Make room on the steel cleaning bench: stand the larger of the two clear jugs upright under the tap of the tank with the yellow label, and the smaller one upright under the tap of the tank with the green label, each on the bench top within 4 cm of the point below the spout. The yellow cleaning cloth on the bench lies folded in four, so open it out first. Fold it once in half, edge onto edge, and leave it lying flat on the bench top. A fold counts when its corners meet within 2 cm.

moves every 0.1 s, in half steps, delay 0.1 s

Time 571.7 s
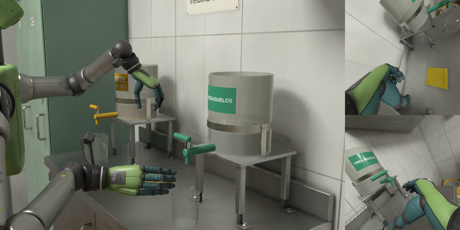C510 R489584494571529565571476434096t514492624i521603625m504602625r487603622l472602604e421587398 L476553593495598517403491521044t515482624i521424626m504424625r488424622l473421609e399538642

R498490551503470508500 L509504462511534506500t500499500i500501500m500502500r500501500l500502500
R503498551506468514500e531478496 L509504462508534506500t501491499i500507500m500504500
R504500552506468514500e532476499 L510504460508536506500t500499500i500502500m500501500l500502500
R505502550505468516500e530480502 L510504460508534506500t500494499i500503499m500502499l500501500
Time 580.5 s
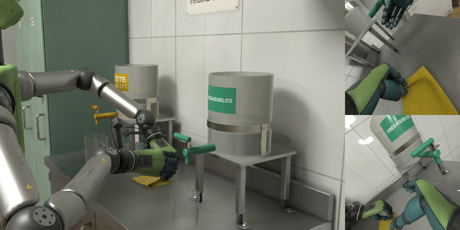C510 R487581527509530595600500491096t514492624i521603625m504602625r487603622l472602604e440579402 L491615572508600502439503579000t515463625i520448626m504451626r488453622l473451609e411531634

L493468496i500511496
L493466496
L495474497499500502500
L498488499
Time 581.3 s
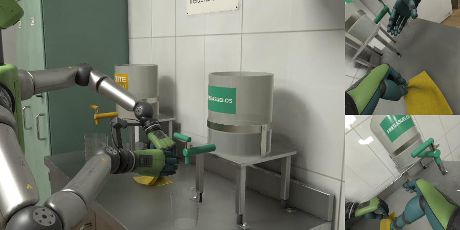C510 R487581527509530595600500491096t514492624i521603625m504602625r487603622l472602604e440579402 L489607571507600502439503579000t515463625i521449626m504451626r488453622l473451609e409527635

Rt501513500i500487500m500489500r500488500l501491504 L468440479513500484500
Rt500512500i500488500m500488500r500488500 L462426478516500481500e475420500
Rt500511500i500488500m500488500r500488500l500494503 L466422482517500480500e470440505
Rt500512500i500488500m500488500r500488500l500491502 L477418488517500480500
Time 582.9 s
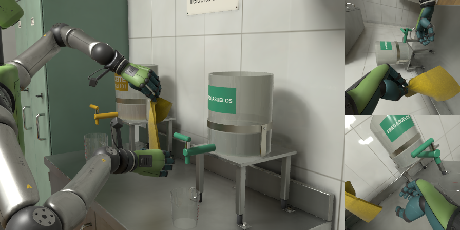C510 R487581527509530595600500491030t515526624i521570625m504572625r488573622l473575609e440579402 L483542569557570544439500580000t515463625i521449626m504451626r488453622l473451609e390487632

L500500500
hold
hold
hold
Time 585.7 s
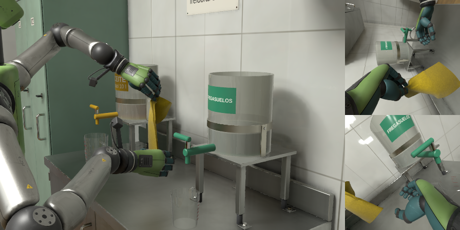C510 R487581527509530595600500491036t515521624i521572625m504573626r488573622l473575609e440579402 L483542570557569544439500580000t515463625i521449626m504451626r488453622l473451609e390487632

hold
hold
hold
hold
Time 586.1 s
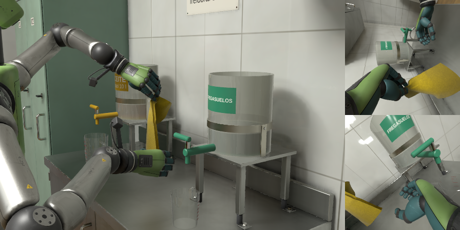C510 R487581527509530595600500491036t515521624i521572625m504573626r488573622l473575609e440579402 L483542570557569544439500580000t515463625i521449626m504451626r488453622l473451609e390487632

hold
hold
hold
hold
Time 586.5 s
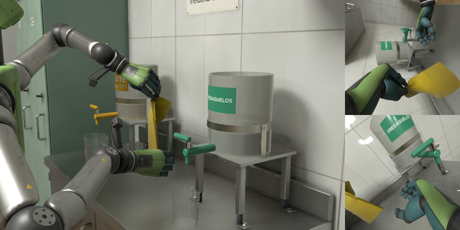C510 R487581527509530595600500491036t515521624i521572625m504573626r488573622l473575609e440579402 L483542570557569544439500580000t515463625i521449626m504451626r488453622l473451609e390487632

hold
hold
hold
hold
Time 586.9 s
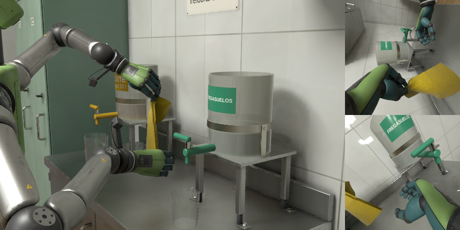C510 R487581527509530595600500491036t515521624i521572625m504573626r488573622l473575609e440579402 L483542570557569544439500580000t515463625i521449626m504451626r488453622l473451609e390487632

hold
hold
hold
hold
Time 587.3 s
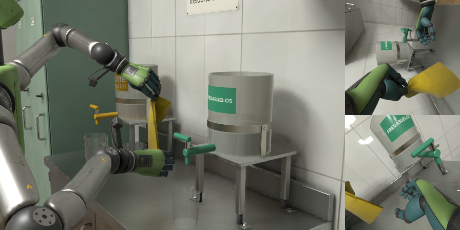C510 R487581527509530595600500491036t515521624i521572625m504573626r488573622l473575609e440579402 L483542570557569544439500580000t515463625i521449626m504451626r488453622l473451609e390487632

hold
hold
hold
hold
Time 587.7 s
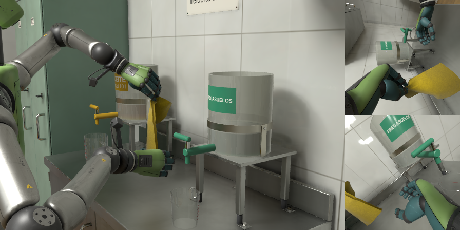C510 R487581527509530595600500491036t515521624i521572625m504573626r488573622l473575609e440579402 L483542570557569544439500580000t515463625i521449626m504451626r488453622l473451609e390487632

hold
hold
hold
hold
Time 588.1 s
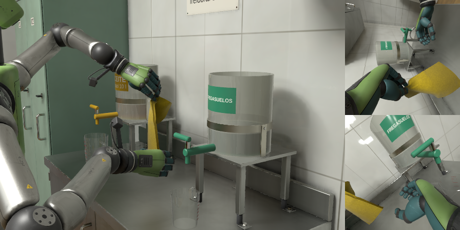C510 R487581527509530595600500491036t515521624i521572625m504573626r488573622l473575609e440579402 L483542570557569544439500580000t515463625i521449626m504451626r488453622l473451609e390487632

hold
hold
hold
hold
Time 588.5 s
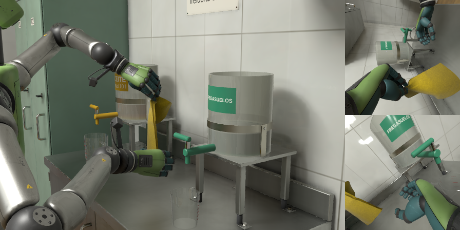C510 R487581527509530595600500491036t515521624i521572625m504573626r488573622l473575609e440579402 L483542570557569544439500580000t515463625i521449626m504451626r488453622l473451609e390487632

hold
hold
hold
hold
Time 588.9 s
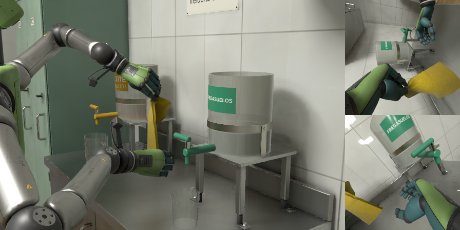C510 R487581527509530595600500491036t515521624i521572625m504573626r488573622l473575609e440579402 L483542570557569544439500580000t515463625i521449626m504451626r488453622l473451609e390487632

hold
hold
hold
hold
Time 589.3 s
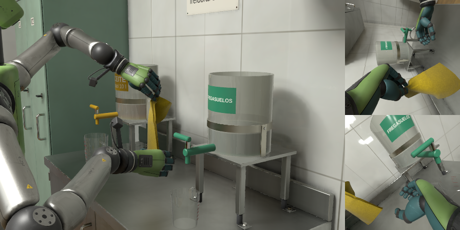C510 R487581527509530595600500491036t515521624i521572625m504573626r488573622l473575609e440579402 L483542570557569544439500580000t515463625i521449626m504451626r488453622l473451609e390487632

hold
hold
hold
hold
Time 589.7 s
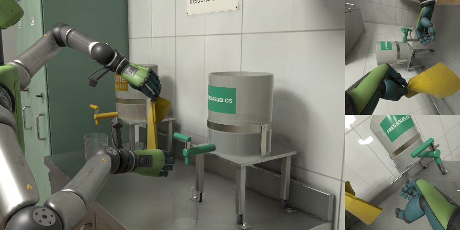C510 R487581527509530595600500491036t515521624i521572625m504573626r488573622l473575609e440579402 L483542570557569544439500580000t515463625i521449626m504451626r488453622l473451609e390487632

hold
hold
hold
hold
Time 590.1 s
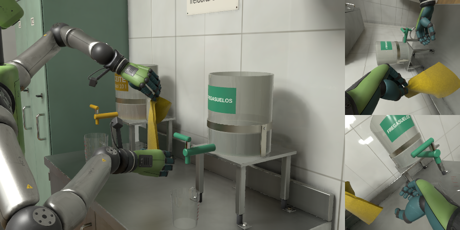C510 R487581527509530595600500491036t515521624i521572625m504573626r488573622l473575609e440579402 L483542570557569544439500580000t515463625i521449626m504451626r488453622l473451609e390487632

hold
hold
hold
hold
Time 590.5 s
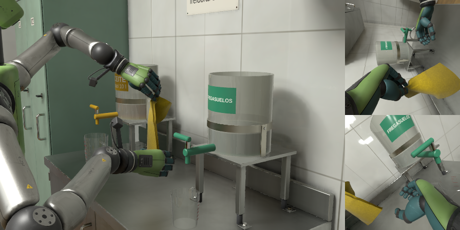C510 R487581527509530595600500491036t515521624i521572625m504573626r488573622l473575609e440579402 L483542570557569544439500580000t515463625i521449626m504451626r488453622l473451609e390487632

hold
hold
hold
hold
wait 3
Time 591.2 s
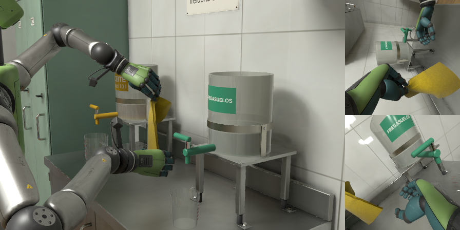C510 R487581527509530595600500491036t515521624i521572625m504573626r488573622l473575609e440579402 L483542570557569544439500580000t515463625i521449626m504451626r488453622l473451609e390487632

hold
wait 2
R507492522497492501500
R513484545494484499500
R517480554492480498500
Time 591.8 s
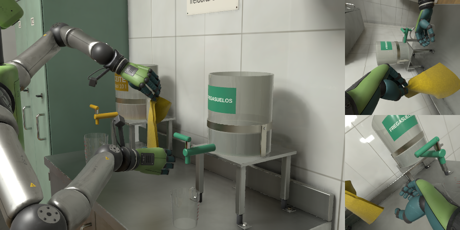C510 R488581529507531595600500493036t515521624i521572625m504573626r488573622l472575609e442578404 L483542569557569544439500580000t515463625i521449626m504451626r488453622l473451609e390487632

R515480553492480498500
R514480550493480501500
R515478553493480501500
R517478554492480498500
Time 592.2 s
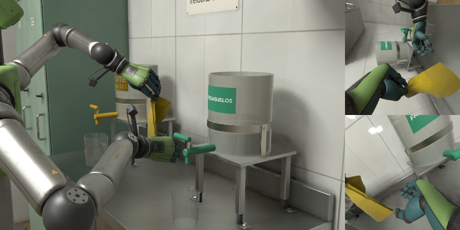C510 R491576542491537592600500510036t515521624i521572625m504573626r488573622l472575609e453574412 L483542570557569544439500580000t515463625i521449626m504451626r488453622l473451609e390487632

R515480553492480498500e550458542
R515480553494482499500e548454543
R515480549494482499500e542456540
R509488530
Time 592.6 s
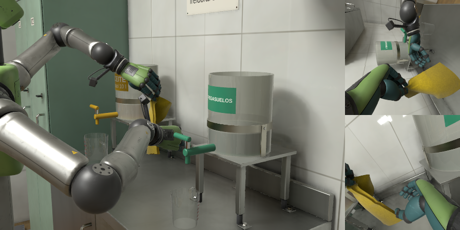C510 R494572554478542588597500524036t515521624i521572625m504573626r488573622l473575609e464565421 L483542570557569544439500580000t515463625i521449626m504451626r488453622l473451609e390487632

hold
hold
R501500498500500500500
hold
hold
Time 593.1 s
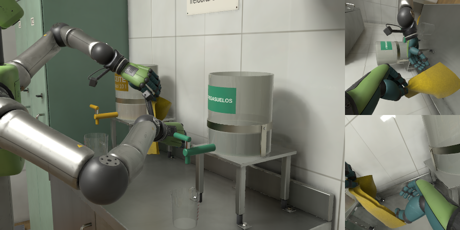C510 R495571556475543587596500527036t515521624i521572625m504573626r488573622l472575609e467562424 L483542570557569544439500580000t515463625i521449626m504451626r488453622l473451609e390487632

R495508497498514499500
R493516496497528501500
R490518497500534500500
R492516498500532500500
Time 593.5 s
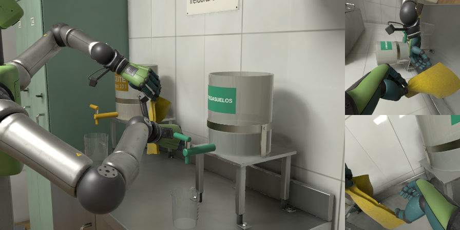C510 R494573555487544589599500514036t515521624i521572625m504573626r488573622l473575609e466568426 L483542570557569544439500580000t515463625i521449626m504451626r488453622l473451609e390487632

R494516499500520500500
R496520500500510500500
R497520501e495512502
R496520503e496506500
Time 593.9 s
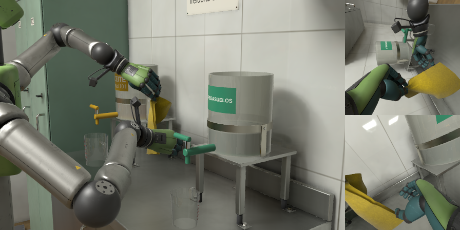C510 R493577555499544590600500501036t515521624i521572625m504573626r488573622l472575609e462577429 L483542570557569544439500580000t515463625i521449626m504451626r488453622l473451609e390487632

R496520507500492500500e498500495
R497520510500484500500e502492492
R499518511500476500500e508478489
R498514512500470500500
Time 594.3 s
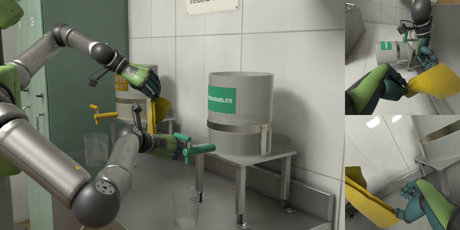C510 R492582557492544589600500509036t515521624i521572625m504573626r488573622l473575609e462577429 L483542570557569544439500580000t515463625i521449626m504451626r488453622l473451609e390487632

R497510514500468500500
R497506514500470500500
R500504509500482500500
hold
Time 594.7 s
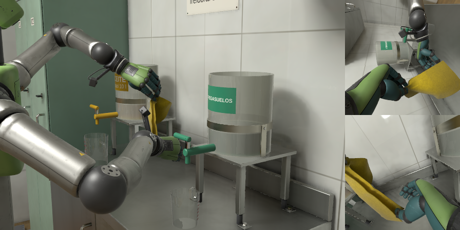C510 R491584560474544586596500529036t515521624i521572625m504573626r488573622l473575609e466568427 L483542570557569544439500580000t515463625i521449626m504451626r488453622l473451609e390487632

hold
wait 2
R498500499t500503500i500498500m500497500r500497500l500497500
R494500499t500505500i500495500m500494500r500495500l500495500
R494500499r500495500l500495500
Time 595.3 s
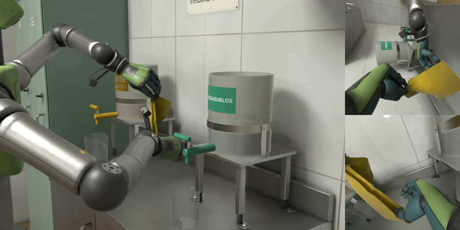C510 R491584560472544585595500531035t515522624i521572625m504572626r488573622l472574609e467567427 L483542570557569544439500580000t515463625i521449626m504451626r488453622l473451609e390487632

R494500499t500504500i500495500m500494499r500495500l500495500
R494500499t500503500i500495500m500494499r500495500l500495500
R494500499t500503500m500495500r500495500l500495500
R496500500t500504500i500495500m500496500r500495500l500495500
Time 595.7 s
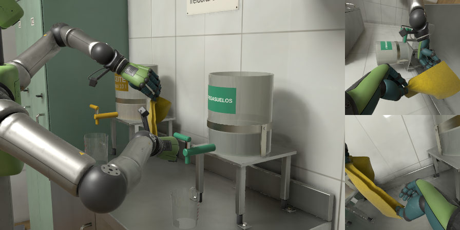C510 R489584560472544585595500531022t515527624i521565625m504563625r488565622l472567609e466568427 L483542570557569544439500580000t515463625i521449626m504451626r488453622l473451609e390487632

R496500500t500504500i500495500m500496500r500495500l500495500
R494500499t500504500i500495500m500495500r500495500l500495500
R494500499t500504500i500495500m500495500r500495500l500495500
Rt499504500i500495500m500495500r500495500l500495500
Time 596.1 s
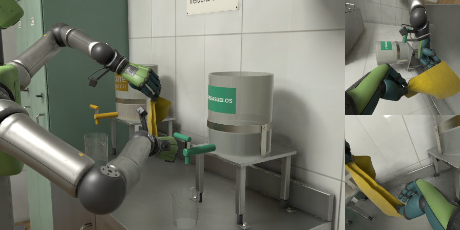C510 R488584559472544585595500531012t516532624i521559625m504558625r488559622l472561609e466568427 L483542570557569544439500580000t515463625i521449626m504451626r488453622l473451609e390487632

Rt499504500i500495500m500495500r500495500l500495500
Rt500504500i500495500m500495500r500495500l500495500
Rt500504500i500495500m500495500r500494500l500495500
Rt500505500i500494499m500495500r500494500l501495500
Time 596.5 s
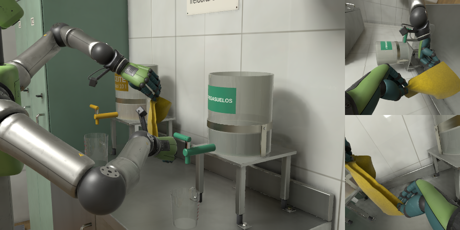C510 R488584559472544585595500531001t515537624i521553626m504552625r488553622l472554609e466569427 L483542570557569544439500580000t515463625i521449626m504451626r488453622l473451609e390487632

Rt500505500i500494499m500495500l501495500
Rt500506500
Rt500507499
Rt501508497m500497498r500499500
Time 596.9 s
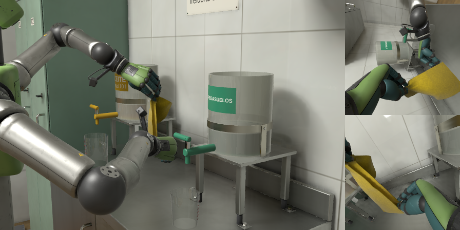C510 R488584559472544585595500531000t515538626i522551626m504549626r488548622l473549609e466569427 L483542570557569544439500580000t515463625i521449626m504451626r488453622l473451609e390487632

Rt502515495i499492497m500495497
Rt502521492i498489496m501493497
Rt502521492i498489496m501494497
hold
hold
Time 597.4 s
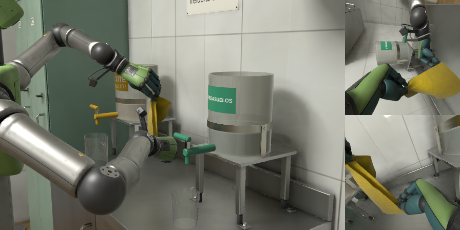C510 R488584559472544585595500531000t515539625i521550626m504548626r488547622l473549609e466569427 L483542570557569544439500580000t515463625i521449626m504451626r488453622l473451609e390487632

Ri499489496
hold
hold
hold
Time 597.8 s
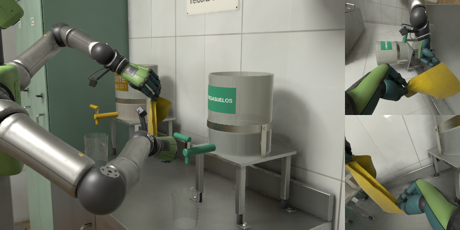C510 R488584559472544585595500531000t515539625i521550625m504548626r488547622l473549609e466569427 L483542570557569544439500580000t515463625i521449626m504451626r488453622l473451609e390487632

hold
hold
hold
hold
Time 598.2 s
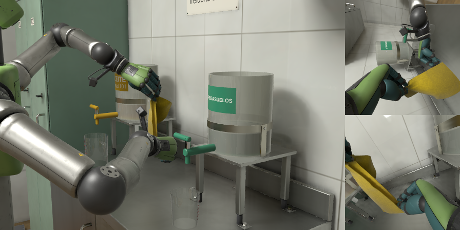C510 R488584559472544585595500531000t515539625i521550626m504548626r488547622l473549609e466569427 L483542570557569544439500580000t515463625i521449626m504451626r488453622l473451609e390487632

R501496498499502502500 L499502502
R510476494491510504500 L492506511
R517452489482516509500e524452506 L484512521
R518442487477518513500 L481516528
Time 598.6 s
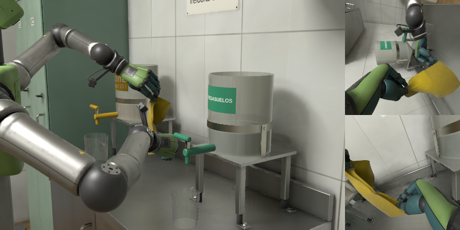C510 R490580558475547585596504526000t515539625i521550626m504548626r488547622l473549609e466567427 L482543571557569544439500580000t515463625i521449626m504451626r488453622l473451609e389488633

R519442485476520512500 L481516528
R518442487476520512500 L483516527
R515444488476520512500 L484518523e478510516
R513446489475520509500 L486518518
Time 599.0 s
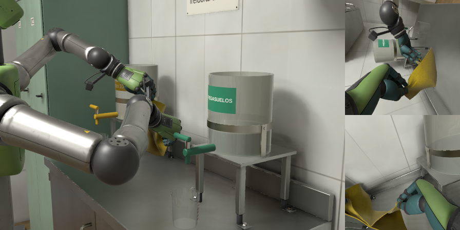C510 R493570555481558579598515512000t515539625i521550626m504548626r488547622l473549609e472555430 L478546576557569544440500580000t515463625i521449626m504451626r488453622l473451609e383491638

R509448491473518508500 L490520511
R506452497471518508500 L493522505
R504456497472516506500e519436550 L496524500
R501458498472514506500 L499526493
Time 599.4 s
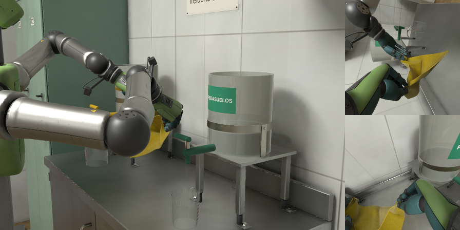C510 R496558553489574566597522492000t515540625i521550626m504547626r488547622l473549609e477543439 L476551579557569544439500580000t515463625i521449626m504451626r488453622l473451609e381494640

R498458499470516505500 L500528487
R497458501470516505500 L504528484
R497460501470514505500 L505528482
R498460499470514505500 L504530479
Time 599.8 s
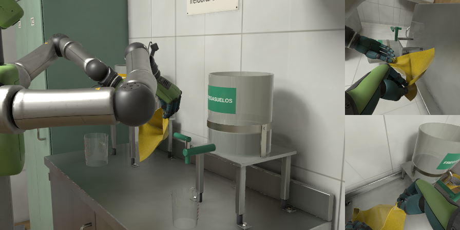C510 R496549552493586550594522476000t515540625i521550626m504547626r488547622l473549609e480529451 L476557576557569544439500580000t515463625i521449626m504451626r488453622l473451609e385497640

R498462499473514504500e495436549 L505528482
R500476500485510503500e494452529 L503516490
R500492500495504502500 L500506496
hold
